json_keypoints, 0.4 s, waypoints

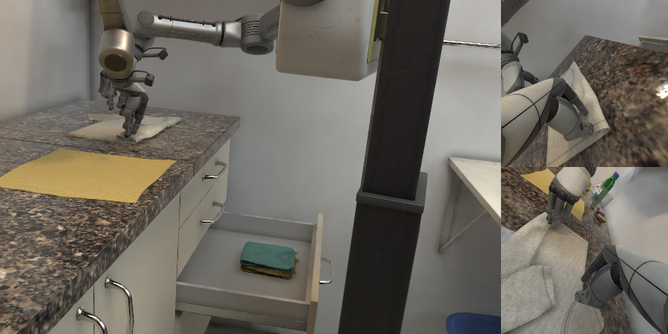R 709 -245 467, 14 -1 -99, 8 100 0, 10, tips 15 32 134, 17 69 135, 7 47 80, -11 43 72. L 556 -92 440, 14 2 -99, -14 99 0, 8, tips 16 -34 134, 17 -67 135, 6 -48 81, -11 -43 72. Base. Camera -152 1000 742, 31 -91 -28, -93 -35 8
{"right": {"points": [692.7, -243.5, 586.1, 708.1, -259.9, 467.3, 710.6, -229.8, 467.3], "thumb": [15.4, 31.7, 134.5], "index": [16.6, 69.2, 135.5], "middle": [6.9, 46.9, 80.4], "ring": [-10.7, 43.4, 71.6]}, "left": {"points": [539.0, -94.0, 558.8, 553.9, -78.1, 440.0, 557.9, -105.6, 440.0], "thumb": [15.7, -33.5, 134.5], "index": [16.7, -67.5, 135.3], "middle": [6.4, -47.6, 80.7], "ring": [-10.8, -43.5, 71.5]}, "base": [0.0, 0.0, 0.000]}

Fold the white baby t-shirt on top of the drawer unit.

{"right": {"points": [692.7, -243.7, 586.0, 708.1, -259.9, 467.2, 710.6, -230.1, 467.2], "thumb": [15.3, 31.9, 134.7], "index": [16.2, 69.1, 135.7], "middle": [6.0, 46.8, 80.0], "ring": [-10.7, 43.9, 71.0]}, "left": {"points": [587.8, -74.1, 559.4, 602.7, -58.0, 440.6, 606.7, -85.8, 440.7], "thumb": [15.9, -33.8, 134.7], "index": [16.7, -67.7, 135.0], "middle": [6.3, -47.5, 80.6], "ring": [-10.8, -43.4, 72.0]}}
